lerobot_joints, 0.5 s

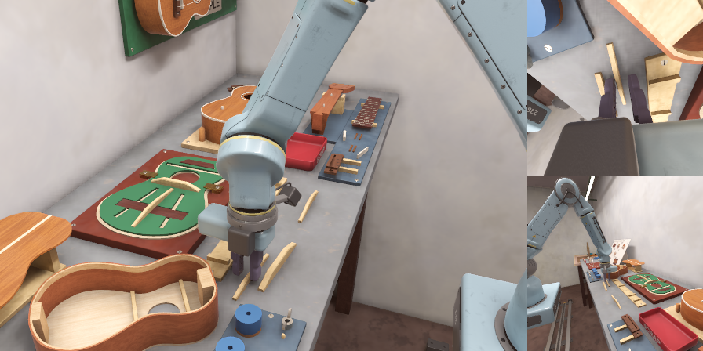R joints 6 34 13 123 -24 29 -72, 478 31 22, 0 0 -100, 100 -9 0, 17. Torso joints 524. Base. Camera 282 548 488, 29 -82 -49, -94 -34 2
{"j1.pos": 6.0, "j2.pos": 33.7, "j3.pos": 13.0, "j4.pos": 123.0, "j5.pos": -24.5, "j6.pos": 29.1, "j7.pos": -71.7, "grip.pos": 24, "t1.pos": 524.0, "forward.pos": 0.0, "left.pos": 0.0, "turn_left.pos": 0.0}

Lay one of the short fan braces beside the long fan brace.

{"j1.pos": 5.7, "j2.pos": 34.4, "j3.pos": 12.7, "j4.pos": 123.0, "j5.pos": -24.6, "j6.pos": 28.1, "j7.pos": -71.2, "grip.pos": 24, "t1.pos": 524.0, "forward.pos": 0.0, "left.pos": 0.2, "turn_left.pos": 0.0}
